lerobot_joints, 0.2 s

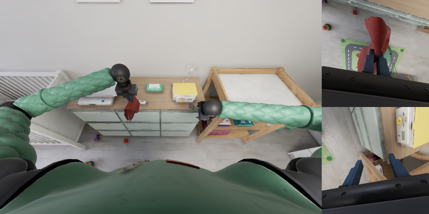R joints 54 67 -90 139 29 -74 -9, 518 -259 1019, 42 1 -91, 91 1 42, 61. L joints 51 52 -64 133 68 -100 73, 547 190 1122, 1 0 -100, 1 -100 0, 8. Torso joints 913. Base. Head 0 56. Camera 135 1 1664, 55 0 -83, 0 -100 0
{"right_j1.pos": 53.8, "right_j2.pos": 66.8, "right_j3.pos": -90.1, "right_j4.pos": 139.1, "right_j5.pos": 29.5, "right_j6.pos": -74.1, "right_j7.pos": -9.1, "right_grip.pos": 55, "left_j1.pos": 51.2, "left_j2.pos": 52.5, "left_j3.pos": -64.1, "left_j4.pos": 132.7, "left_j5.pos": 68.3, "left_j6.pos": -100.1, "left_j7.pos": 73.2, "left_grip.pos": 7, "t1.pos": 912.6, "forward.pos": 0.0, "left.pos": 0.0, "turn_left.pos": 0.0, "pan.pos": -0.1, "tilt.pos": 56.0}

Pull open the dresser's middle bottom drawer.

{"right_j1.pos": 53.8, "right_j2.pos": 66.9, "right_j3.pos": -90.1, "right_j4.pos": 139.1, "right_j5.pos": 29.5, "right_j6.pos": -74.0, "right_j7.pos": -9.1, "right_grip.pos": 55, "left_j1.pos": 51.3, "left_j2.pos": 52.4, "left_j3.pos": -64.1, "left_j4.pos": 132.7, "left_j5.pos": 68.3, "left_j6.pos": -100.2, "left_j7.pos": 73.2, "left_grip.pos": 6, "t1.pos": 912.6, "forward.pos": -9.7, "left.pos": 44.0, "turn_left.pos": 0.1, "pan.pos": -0.1, "tilt.pos": 56.0}
